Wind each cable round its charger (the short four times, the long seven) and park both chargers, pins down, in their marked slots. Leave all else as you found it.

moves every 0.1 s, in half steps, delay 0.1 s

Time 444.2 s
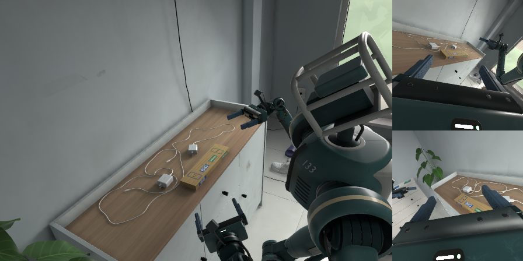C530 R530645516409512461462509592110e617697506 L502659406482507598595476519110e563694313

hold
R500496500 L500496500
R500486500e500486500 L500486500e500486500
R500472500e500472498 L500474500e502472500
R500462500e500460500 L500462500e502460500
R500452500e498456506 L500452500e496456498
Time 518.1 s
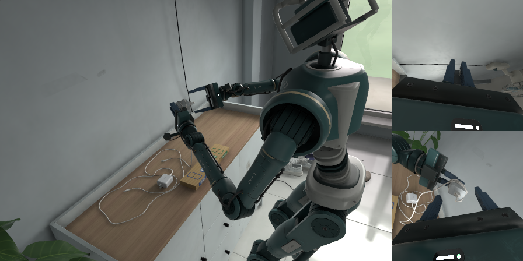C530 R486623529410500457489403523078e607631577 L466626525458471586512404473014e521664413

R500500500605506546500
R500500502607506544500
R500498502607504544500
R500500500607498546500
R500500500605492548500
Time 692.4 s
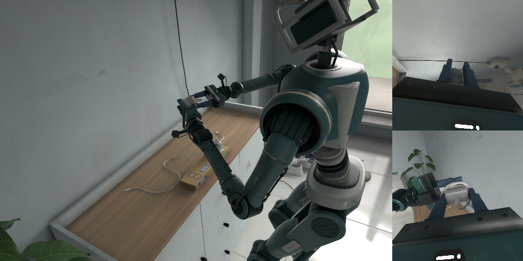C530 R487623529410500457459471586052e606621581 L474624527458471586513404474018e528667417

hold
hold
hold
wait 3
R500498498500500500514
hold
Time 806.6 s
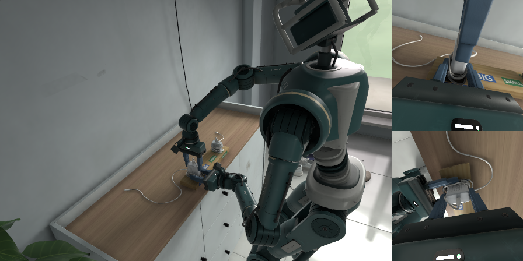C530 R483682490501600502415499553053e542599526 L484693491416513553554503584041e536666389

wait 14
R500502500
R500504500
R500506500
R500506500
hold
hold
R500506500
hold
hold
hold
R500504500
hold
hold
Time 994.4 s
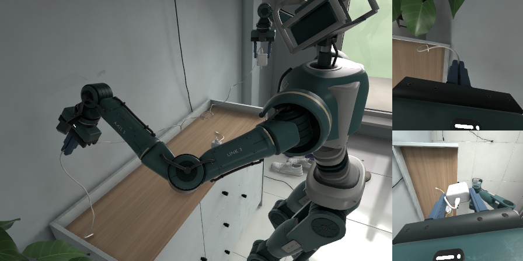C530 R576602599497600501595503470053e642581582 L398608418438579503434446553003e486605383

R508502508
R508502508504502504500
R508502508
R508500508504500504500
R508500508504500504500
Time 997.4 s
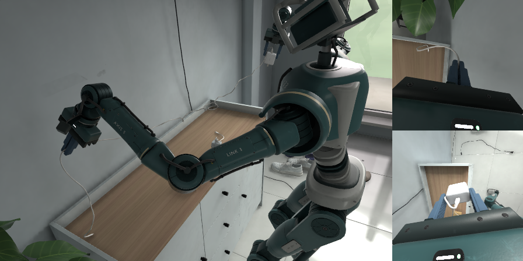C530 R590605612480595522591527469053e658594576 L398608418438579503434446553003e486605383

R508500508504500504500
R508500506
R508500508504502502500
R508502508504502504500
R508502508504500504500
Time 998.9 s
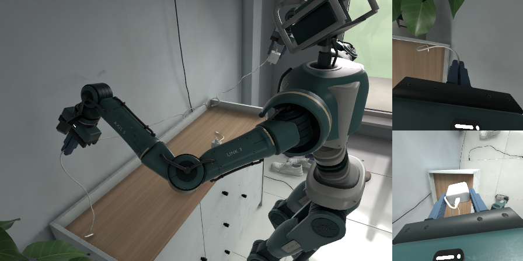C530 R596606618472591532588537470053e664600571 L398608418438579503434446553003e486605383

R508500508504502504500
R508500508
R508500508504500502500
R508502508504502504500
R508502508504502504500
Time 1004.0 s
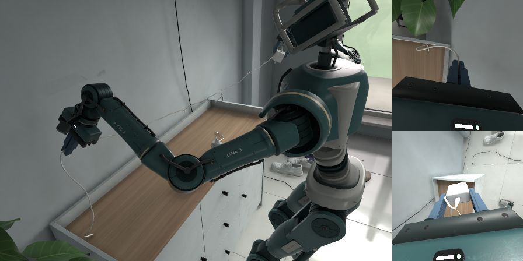C530 R605607626469588537586543471053e668605568 L398608418438579503434446553003e486605383

R508500508
R508498508
R508498508
R508500508
R508500508
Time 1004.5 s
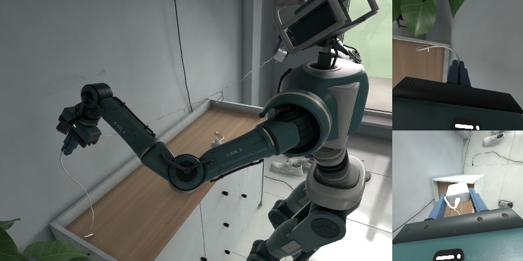C530 R607607628469588537586543471053e668605568 L398608418438579503434446553003e486605383

R508500508
R508500508
R508500508
R508500508
R508500508e498508500
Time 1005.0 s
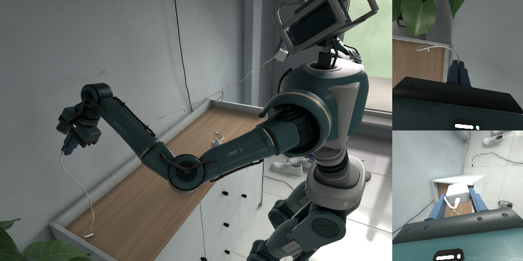C530 R609607630469588537586543471053e668605568 L398608418438579503434446553003e486605383

R510500507
R508500508
R508500508
R508498508
R508500508
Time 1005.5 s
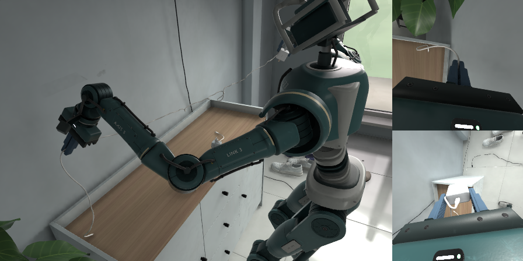C530 R612607632469588537586543471053e668606568 L398608418438579503434446553003e486605383

R508500508
R508500508
R508500508
R508500508
R510500507
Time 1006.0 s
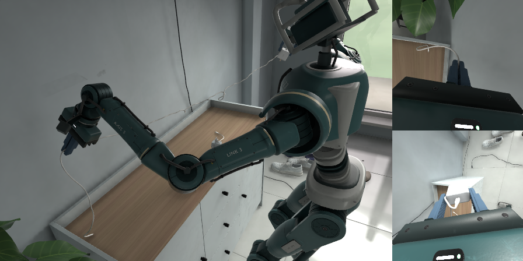C530 R614608634469588537586543471053e668606568 L398608418438579503434446553003e486605383

R508500508
R508500508
R508498508
R508498508
R508500508
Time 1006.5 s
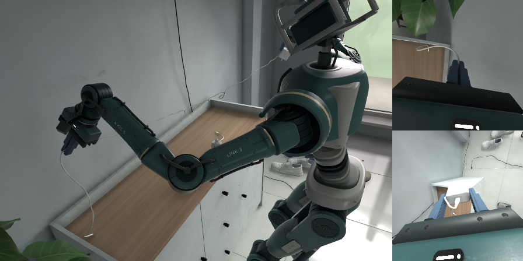C530 R616608636469588537586543471053e668605568 L398608418438579503434446553003e486605383

R508500508
R508500508
R508498508
R508498508
R508500508
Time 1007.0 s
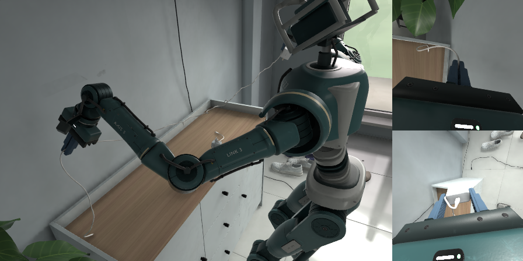C530 R619608639469588537586543471053e668605568 L398608418438579503434446553003e486605383

R506500506
hold
hold
R500500500
hold
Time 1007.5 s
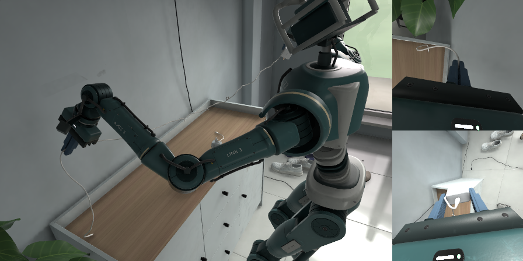C530 R620608640469588537586543471053e668605568 L398608418438579503434446553003e486605383

hold
hold
hold
hold
hold
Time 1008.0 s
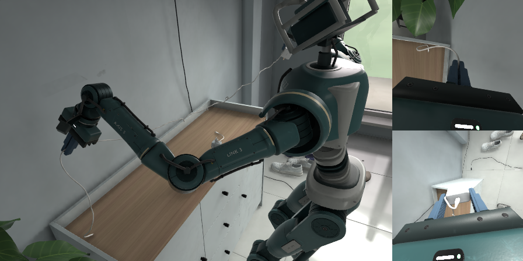C530 R620608640469588537586543471053e668605568 L398608418438579503434446553003e486605383

hold
hold
hold
hold
hold
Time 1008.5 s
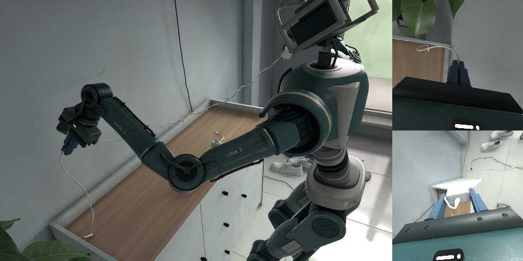C530 R620608640469588537586543471053e668605568 L398608418438579503434446553003e486605383

hold
hold
hold
hold
hold
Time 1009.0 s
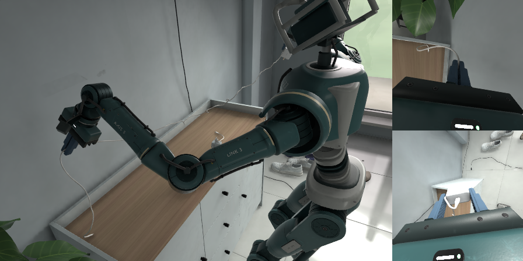C530 R620608640469588537586543471053e668605568 L398608418438579503434446553003e486605383

hold
hold
hold
hold
hold
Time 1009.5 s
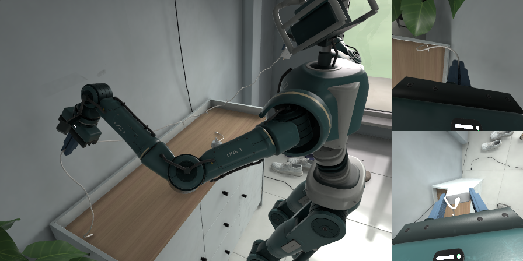C530 R620608640469588537586543471053e668605568 L398608418438579503434446553003e486605383

hold
hold
hold
hold
hold
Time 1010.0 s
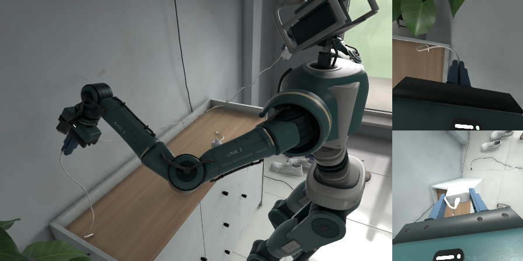C530 R620608640469588537586543471053e668605568 L398608418438579503434446553003e486605383

hold
hold
hold
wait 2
R502500502
R506500504
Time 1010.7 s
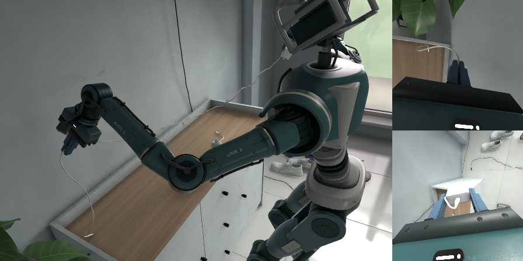C530 R620608640469588537586543471053e668605568 L398608418438579503434446553003e486605383

R506500506
R506500508
R506498508
R506498506
R508500506
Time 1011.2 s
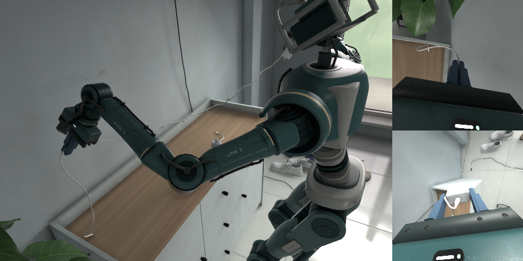C530 R622608642469588537586543471053e668605568 L398608418438579503434446553003e486605383

R508500506
R506500506
R506500506
R506500506
R506498506
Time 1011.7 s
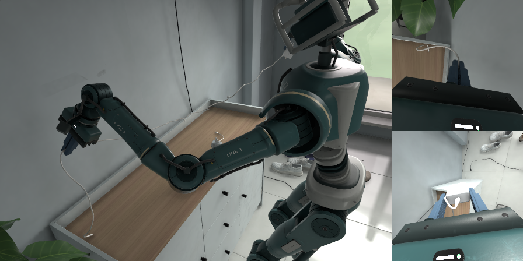C530 R624608643469588537586543471053e668604568 L398608418438579503434446553003e486605383

R506498506
R508500506
R508500508
R508500508
R506500506
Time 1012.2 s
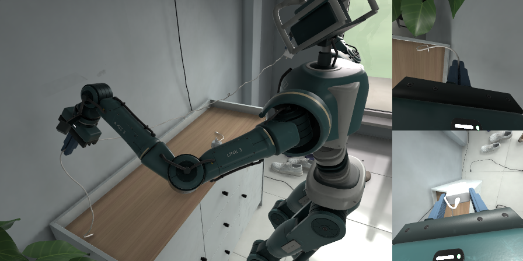C530 R626608645469587537586543471053e667604569 L398608418438579503434446553003e486605383

R506500506
R506500506
R506500506
R506498506
R508498506
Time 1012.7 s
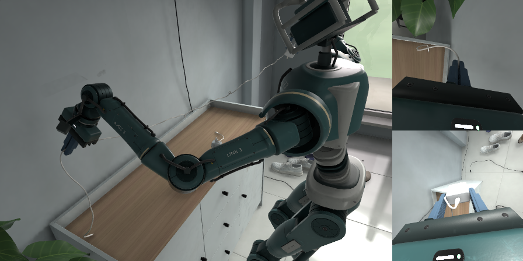C530 R627609647469587537586543471053e667603569 L398608418438579503434446553003e486605383

R508500506
R506500506
R506500506
R506500506
R506500508
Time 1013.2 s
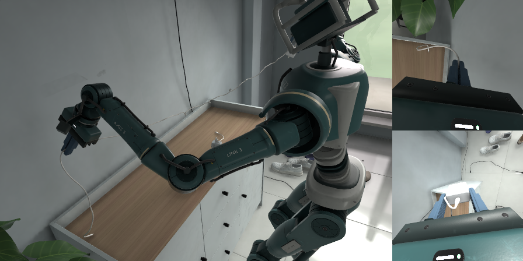C530 R629609648469588537586543471053e667603569 L398608418438579503434446553003e486605383

R506498508
R506498506
R506500506
R506500506
R508500506
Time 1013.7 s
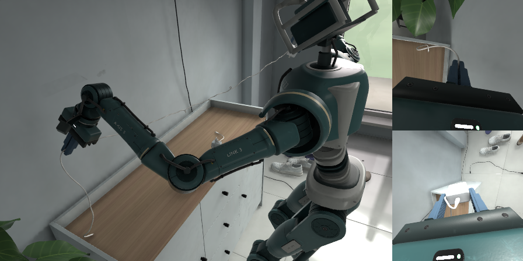C530 R631609650469587537586543471053e666602570 L398608418438579503434446553003e486605383

R508500506
R506500506
R506498506
R506500508
R508500506
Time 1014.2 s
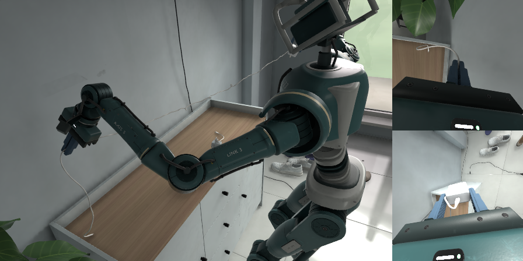C530 R633609651469587537586543471053e666602570 L398608418438579503434446553003e486605383

R508500506
R506500506
R506500506
R506500506
R506500506
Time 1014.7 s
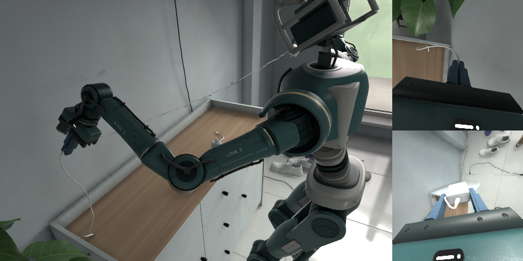C530 R635609653469587537586543471053e665601571 L398608418438579503434446553003e486605383

R506500508
R506498508
R508498506
R508500506
R508500506
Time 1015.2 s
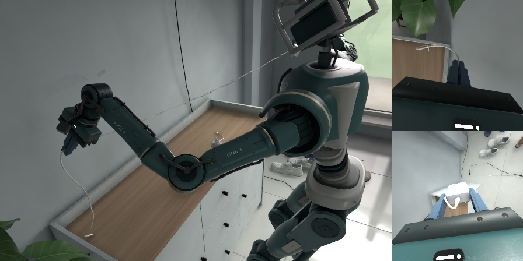C530 R637609655469587537586543471053e665600571 L398608418438579503434446553003e486605383

R506500506
R506500506
R506500506
R506498504
R502498502
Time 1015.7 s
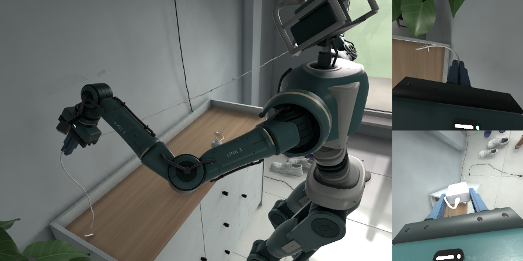C530 R638609656469587537586543471053e664599572 L398608418438579503434446553003e486605383

hold
hold
hold
hold
hold
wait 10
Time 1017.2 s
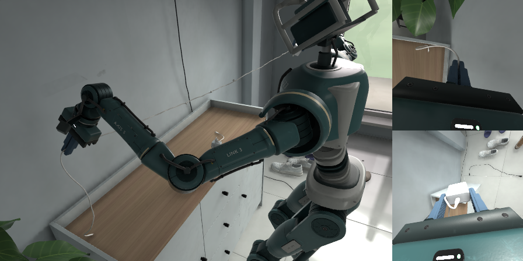C530 R638609657469587537586543471053e664599572 L398608418438579503434446553003e486605383

hold
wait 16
R502500502
hold
R504500504
R504498504
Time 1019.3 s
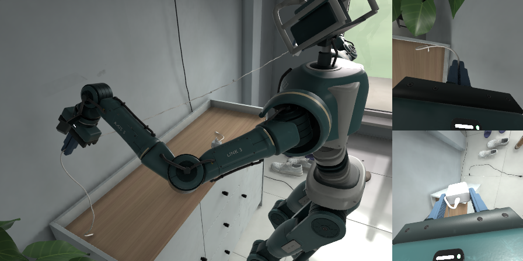C530 R639609657469587537586543471053e664599572 L398608418438579503434446553003e486605383

R504498504
R504500502
R504500502
R504500504
hold
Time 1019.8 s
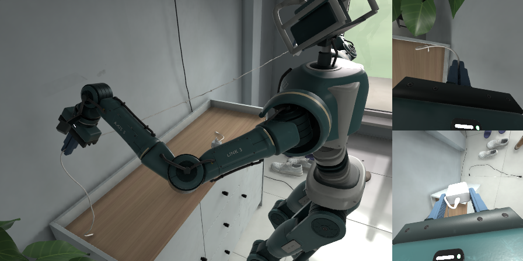C530 R640609658469587537586543471053e663598572 L398608418438579503434446553003e486605383

R504500504
hold
R504498504
hold
R504500504
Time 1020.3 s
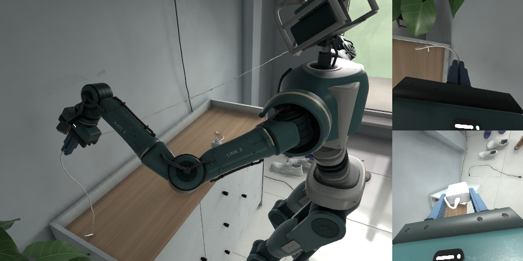C530 R640609658469587537586543471053e663598573 L398608418438579503434446553003e486605383

hold
R504500504
hold
R504498504
hold
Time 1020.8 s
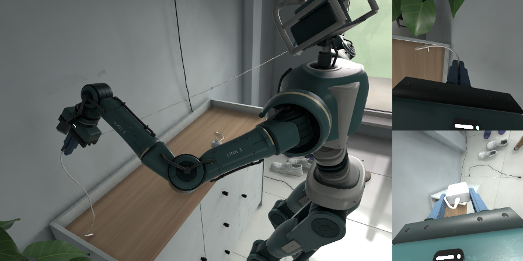C530 R641610659468587537586543471053e662597573 L398608418438579503434446553003e486605383

R504500504
R504500504
R504500504
R504500502
R504500502
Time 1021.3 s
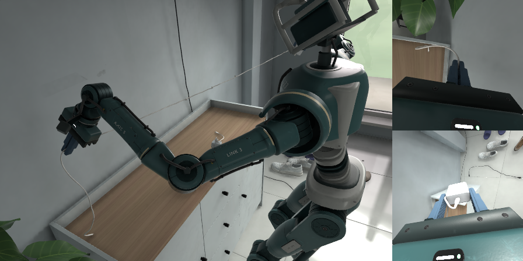C530 R642610660468587537586543471053e662597574 L398608418438579503434446553003e486605383

R504500504
R504498504
R504498504
R504498504
R504500504
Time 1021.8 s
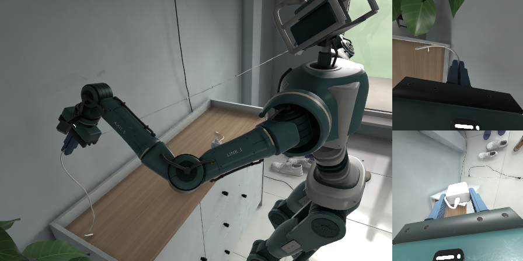C530 R643610661468587537586543471053e661596574 L398608418438579503434446553003e486605383

R504500504
hold
R504498504
hold
R504500504
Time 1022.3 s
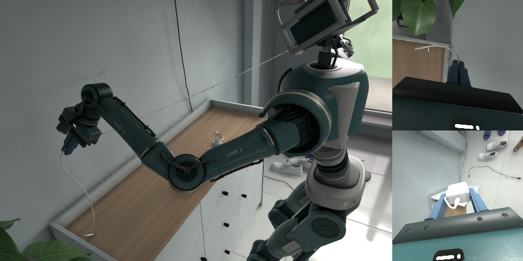C530 R644610662468587537586543472053e661595574 L398608418438579503434446553003e486605383

R504500504
R504500504
R504500504
R504500504
R504500504
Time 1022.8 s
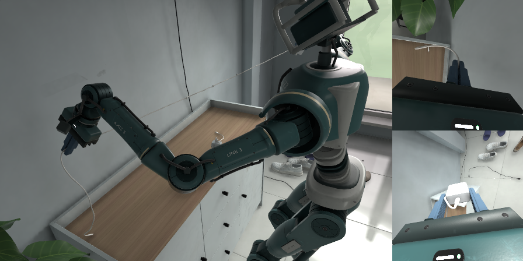C530 R645610663468587537586543471053e660595575 L398608418438579503434446553003e486605383

R504498502
R504498502
R504500504
R504500504
R504500504
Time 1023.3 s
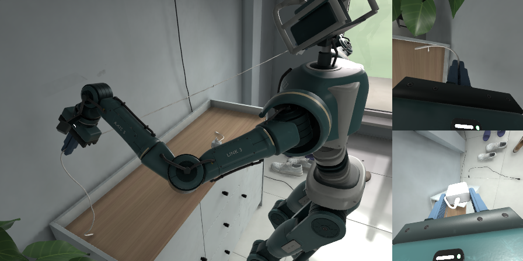C530 R646610663468587537586543471053e659594575 L398608418438579503434446553003e486605383

R504498504
R504500504
hold
R502500502
hold
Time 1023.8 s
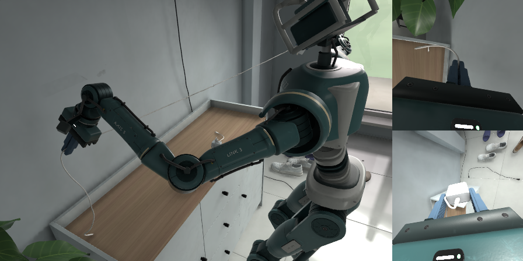C530 R647610664468587537586543471053e658593576 L398608418438579503434446553003e486605383

hold
hold
hold
hold
hold
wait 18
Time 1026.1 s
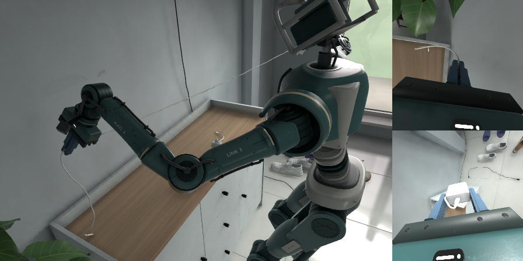C530 R647610664468587537586543471053e658593576 L398608418438579503434446553003e486605383

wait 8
R502498502
hold
R502500502
R502500502
hold
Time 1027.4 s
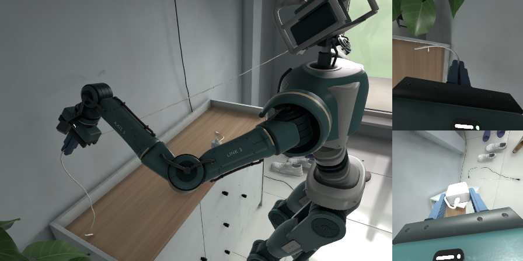C530 R647610664468587537586543471053e658593576 L398608418438579503434446553003e486605383

R502498502
hold
R502498502
R502500502
R504500502
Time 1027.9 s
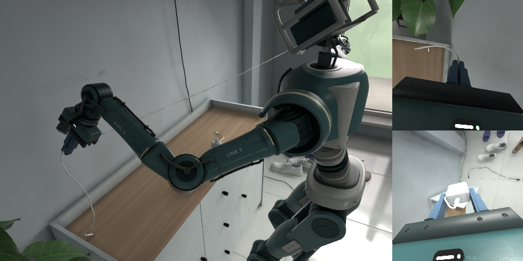C530 R647610665468587537586543472053e658592576 L398608418438579503434446553003e486605383

R504500502
hold
R502498504
hold
R502500502
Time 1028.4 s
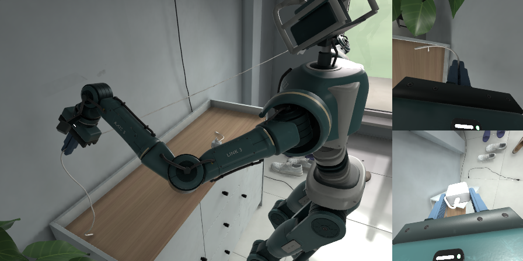C530 R648610665468587537586543472053e657592577 L398608418438579503434446553003e486605383

R504500502
hold
R502500502
R502500502
hold
R502498504
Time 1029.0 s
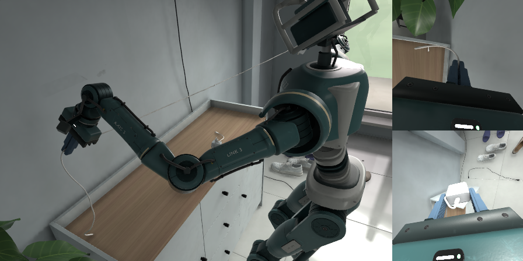C530 R648610666468587537586543472053e656591577 L398608418438579503434446553003e486605383

hold
R502498502
R504500502
hold
R502500504
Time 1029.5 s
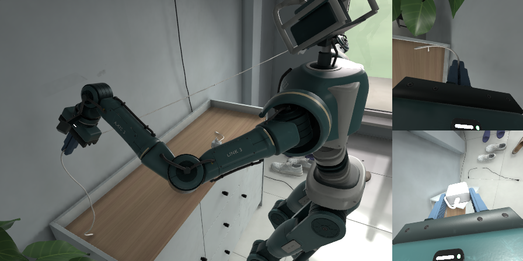C530 R649610666468587537586543472053e656591577 L398608418438579503434446553003e486605383

R504500504
hold
hold
R502498502
R504500504
hold
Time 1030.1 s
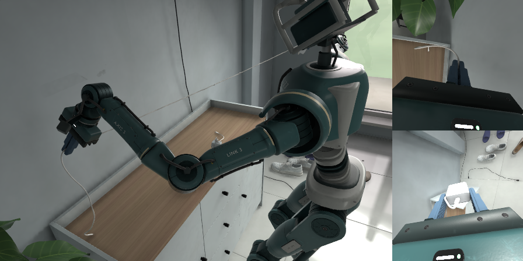C530 R649610667468587537586543472053e655590578 L398608418438579503434446553003e486605383

R504500502
R500498500 L500500500
hold
R500500500
R502502500500500500500
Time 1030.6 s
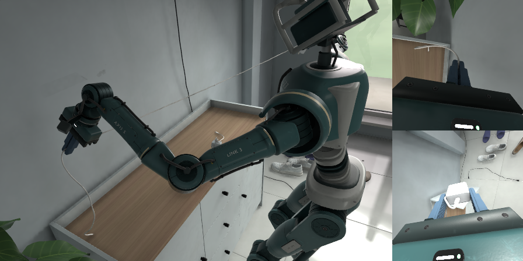C530 R649610667468587537586543472053e655590578 L398608419438579503434446553003e486605383

hold
R500500500
hold
hold
hold
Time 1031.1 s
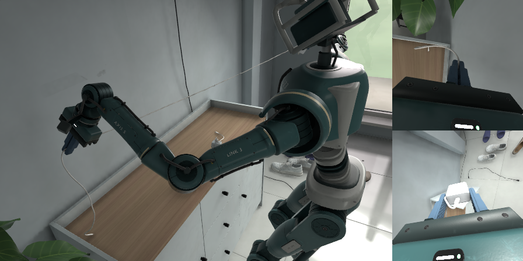C530 R649610667468587537586543472053e655590578 L398608419438579503434446553003e486605383

hold
hold
hold
hold
hold
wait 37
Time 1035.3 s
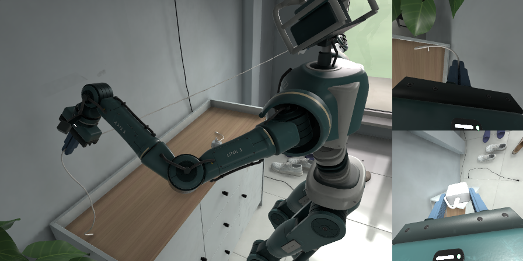C530 R649610667468587537586543472052e655590578 L398608419438579503434446553003e486605383

hold
hold
hold
hold
hold
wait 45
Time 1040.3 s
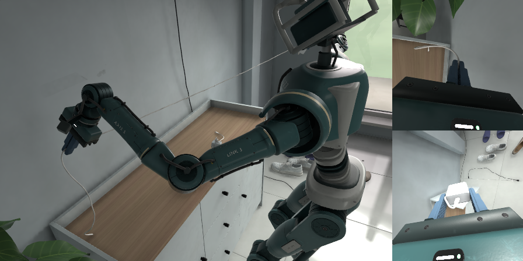C530 R649610667468587537586543472052e655590578 L398608419438579503434446553003e486605383

hold
hold
hold
hold
hold
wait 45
